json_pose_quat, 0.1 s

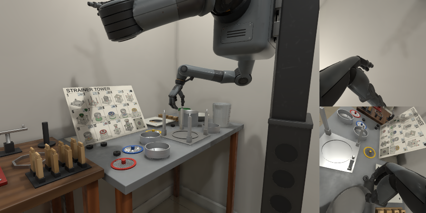R 482 -239 136, -15 -30 -94, 48 81 -34, 33, tips 17 22 123, 26 71 125, 6 73 125, -13 41 66. L 653 231 631, 81 59 4, -59 81 -7, 96, tips 17 13 122, 29 -106 123, 6 -107 125, -18 -107 121. Base. Camera -131 775 312, 60 -79 -15, -80 -60 0
{"right": {"position": [0.482, -0.239, 0.136], "rotation": [0.035, -0.256, -0.951, 0.168], "gripper": 0.033, "thumb": [0.017, 0.022, 0.123], "index": [0.026, 0.071, 0.125], "middle": [0.006, 0.073, 0.125], "ring": [-0.013, 0.041, 0.066]}, "left": {"position": [0.653, 0.231, 0.631], "rotation": [0.694, -0.239, 0.650, 0.198], "gripper": 0.096, "thumb": [0.017, 0.013, 0.122], "index": [0.029, -0.106, 0.123], "middle": [0.006, -0.107, 0.125], "ring": [-0.018, -0.107, 0.121]}, "base": [0.000, 0.000, 0.000]}

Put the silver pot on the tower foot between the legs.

{"right": {"position": [0.484, -0.244, 0.134], "rotation": [0.047, -0.263, -0.948, 0.175], "gripper": 0.029, "thumb": [0.017, 0.026, 0.123], "index": [0.026, 0.068, 0.125], "middle": [0.006, 0.070, 0.125], "ring": [-0.013, 0.041, 0.065]}}
